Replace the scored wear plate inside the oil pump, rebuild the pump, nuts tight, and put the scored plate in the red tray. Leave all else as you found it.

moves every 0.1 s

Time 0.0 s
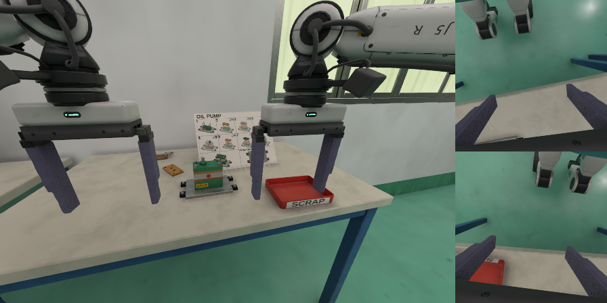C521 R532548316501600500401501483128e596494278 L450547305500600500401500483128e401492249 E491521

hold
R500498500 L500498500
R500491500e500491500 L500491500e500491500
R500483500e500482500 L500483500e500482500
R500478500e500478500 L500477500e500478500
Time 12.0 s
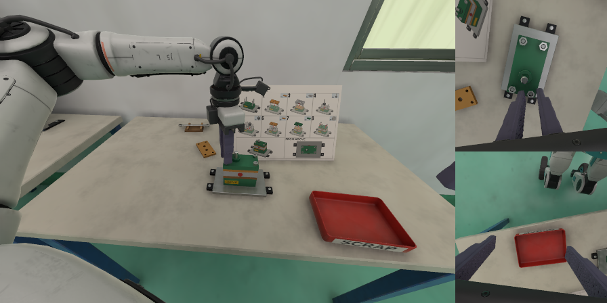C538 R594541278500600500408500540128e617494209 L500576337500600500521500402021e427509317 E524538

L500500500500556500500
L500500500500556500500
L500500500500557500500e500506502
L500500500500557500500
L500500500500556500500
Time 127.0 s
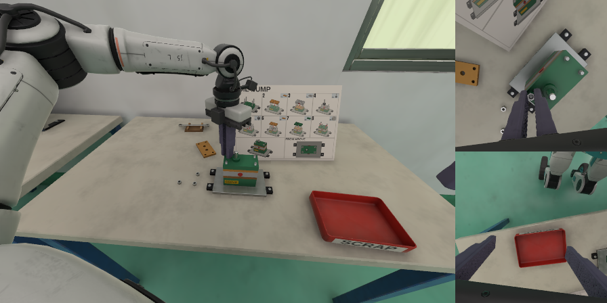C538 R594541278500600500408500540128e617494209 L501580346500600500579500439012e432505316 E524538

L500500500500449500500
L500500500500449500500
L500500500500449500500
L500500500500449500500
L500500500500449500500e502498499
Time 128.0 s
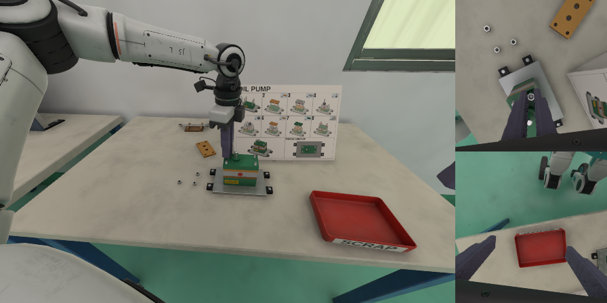C538 R594541278500600500408500540128e617493209 L500579346499600500528500596012e434498313 E524538

hold
L500500500500499500500
hold
hold
L500499500500502500500
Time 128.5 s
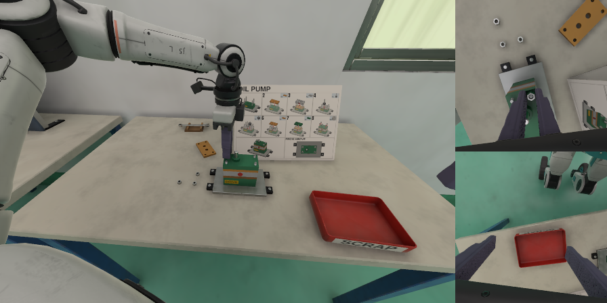C538 R594541278500600500408500540128e617493209 L501579346499600500520500598017e435498313 E524538

L500494500500512500500
L500489500500524500504
L500492500500536500500
L500497500500546500500
L500500500500550500500
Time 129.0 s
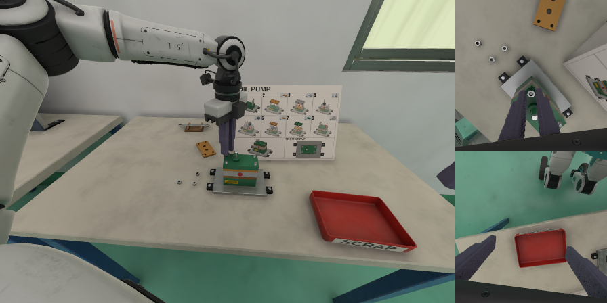C538 R594541278500600500408500540128e617493209 L501576346500600500567500574017e433500314 E524538

L500500500500551500500
L500500500500551500500e497507504
L500501500500551500500
L500500500500551500500
L500500500500551500500
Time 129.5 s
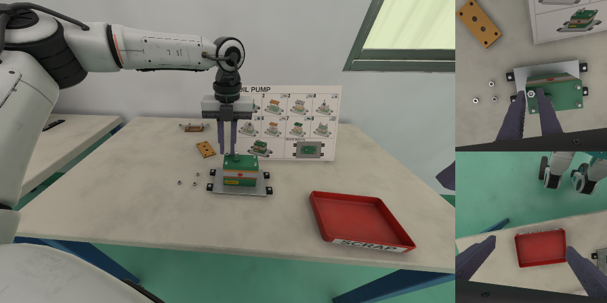C538 R594541278500600500408500540128e617494209 L500577346500600500600500495021e431506317 E524538

L500500501500551500500e498506502
L500501500500551500500
L500500500500551500500
L500500500500551500500
L500500500500550500500
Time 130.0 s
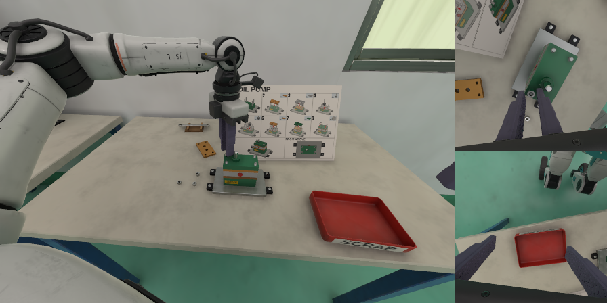C538 R594541278500600500408500540128e617494209 L501576346500600500542500409021e431510318 E524538

L500500500500550500500e499505502
L500500500500551500500
L500500500500551500500
L500500500500551500500
L500501500500552500500e500504501
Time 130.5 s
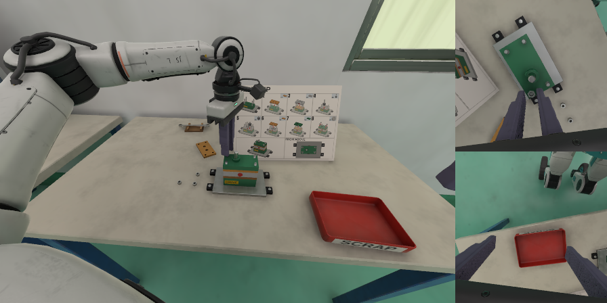C538 R594541278500600500408500540128e617494209 L501576346500600500457500410021e430514320 E524538

L500507500500554500500
L500511500500551500479
L500509500500532500500
L500503500500511500500
hold
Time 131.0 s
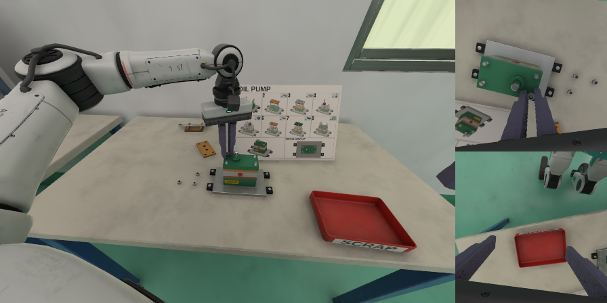C538 R594541278500600500408500540128e617494209 L500580346500600500405500468012e430517321 E524538

hold
hold
L500499500500496500500
L500499500500477500500
L500499500500456500500e501493498
L500499500500447500500
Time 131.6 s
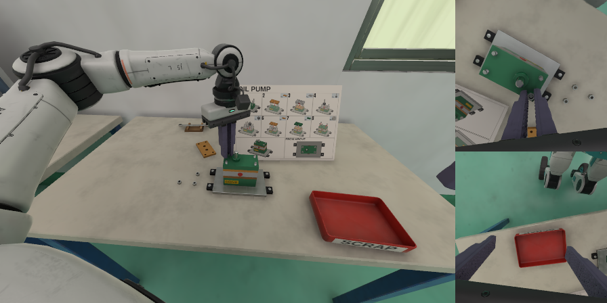C538 R594541278500600500408500540128e617493209 L500580346500600500422500437012e430516320 E524538

L501499500500446500500
L501499500500446500500
L501499500500446500500e502492498
L501499500500446500500
L501499500500446500500
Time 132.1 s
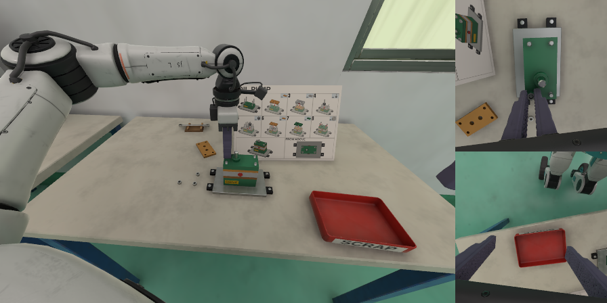C538 R594541278500600500408500540128e617494209 L500580346500600500515500401012e430512319 E524538

L501499500500445500500e502491497
L501499500500445500500
L501499501500446500500
L501499501500446500500e502491496
L501499501500446500500
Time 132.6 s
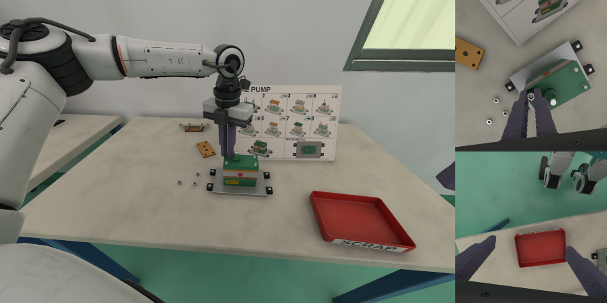C538 R594541278500600500408500540128e617494209 L501580346500600500593500464012e431508318 E524538

L500499501500446500500
L500499501500445500500
L500499501501445500500e503489495
L500499501501446500500
L500499501500446500500
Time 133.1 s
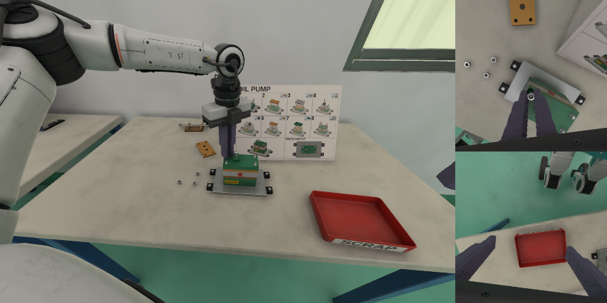C538 R594541278500600500408500540128e617493209 L501579346500600500578500562012e432503316 E524538

L500499501500446500500
L500499501500450500510e505488494
L500499501500469500505
L499500500500489500500
L499500500
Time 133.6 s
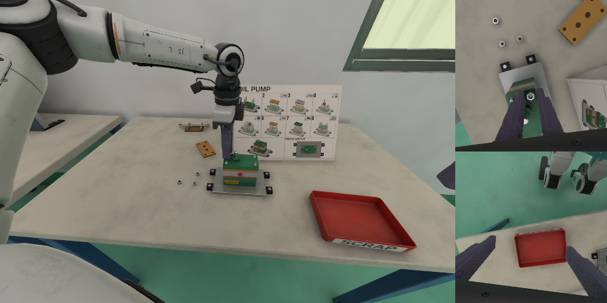C538 R594541278500600500408500540128e617493209 L501579346500600500520500598022e434499314 E524538

hold
hold
hold
hold
hold
hold
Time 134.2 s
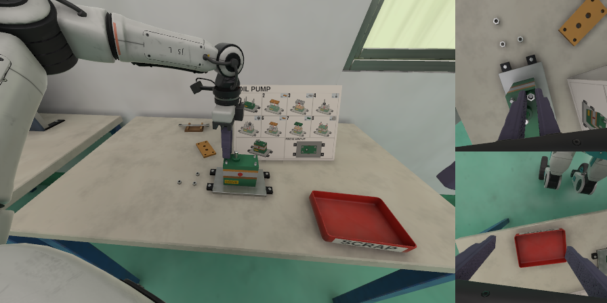C538 R594541278500600500408500540128e617493209 L500579346500600500520500598017e434499314 E524538

L500494500500512500500
L500489500500525500504
L500492500500537500500
L500498499500546500500
L500500500500550500500
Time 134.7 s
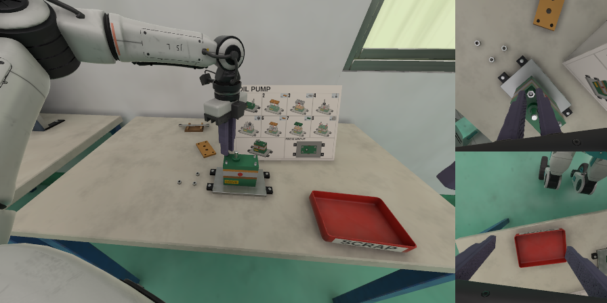C538 R594541278500600500408500540128e617493209 L501576346500600500560500580019e433501315 E524538

L500500500500551500500
L500500500501551500500
L500500500501551500500e498505502
L500500500500551500500
L500500500500551500500
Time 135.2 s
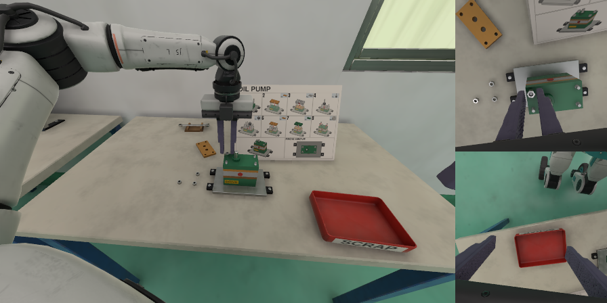C538 R594541278500600500408500540128e617493209 L501576346500600500600500495021e431506317 E524538

L500500500500551500500
L500500500500551500500
L500500500500551500500e499505502
L500500500500551500500
L500500500500551500500
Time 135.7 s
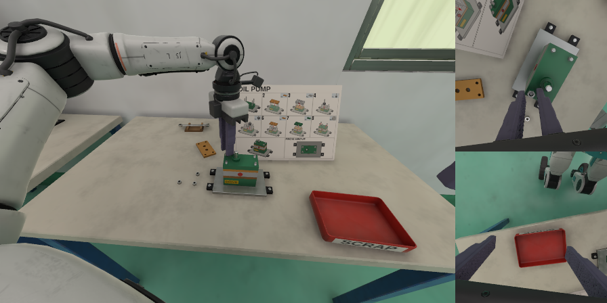C538 R594541278500600500408500540128e617493209 L501576346500600500542500409021e431510319 E524538

L500501500500550500500
L500500500500550500500
L500500500500551500500e500504502
L500500500500551500500
L500501500500551500500
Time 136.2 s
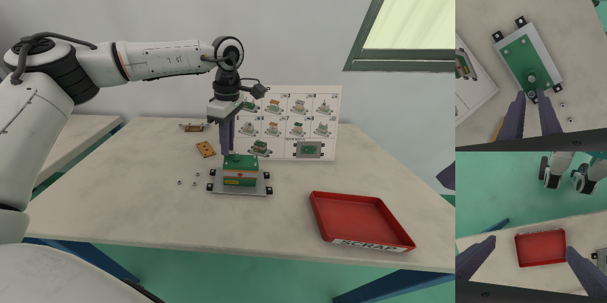C538 R594541278500600500408500540128e617494209 L501576346500600500448500414021e430514320 E524538

L500507500500554500500
L500511500500552500479e499508502
L500508500500532500500
L500502500500511500500
hold
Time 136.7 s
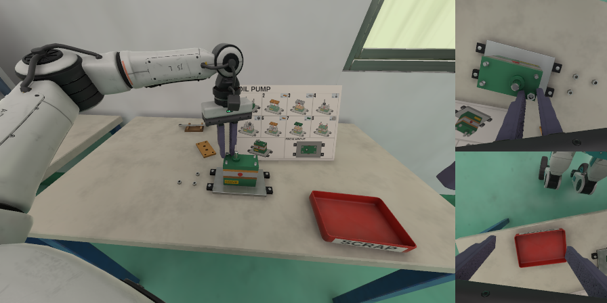C538 R594541278500600500408500540128e617494209 L500579346500600500405500468014e430517321 E524538

hold
hold
L500500500500496500500
L500500500500477500500
L500500500500456500500
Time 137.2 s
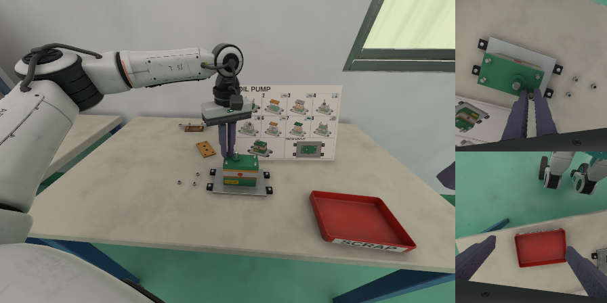C538 R594541278500600500408500540128e617494209 L500579346500600500408500461012e430517321 E524538

L500500500500447500500
L500500500500446500500e501492498
L500500500500446500500
L500500500500446500500
L501500500500446500500
